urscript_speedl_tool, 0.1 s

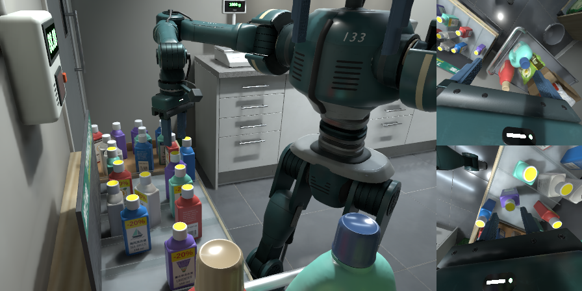R -109 347 790, -1 100 0, -52 0 -85, 47. L 151 49 423, 0 100 0, 67 0 -74, 110. Base. Camera 529, 1 42 91, 100 -1 0

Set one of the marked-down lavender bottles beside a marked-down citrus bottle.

speedl(in_tool([0.002, 0.004, 0.002, 0.00, 0.00, 0.00]), a=5) # right
rq_move(146) # right
speedl(in_tool([0.000, 0.000, 0.000, 0.00, 0.00, 0.00]), a=5) # left
rq_move(0) # left
set_base([0.000, 0.000, 0.00])
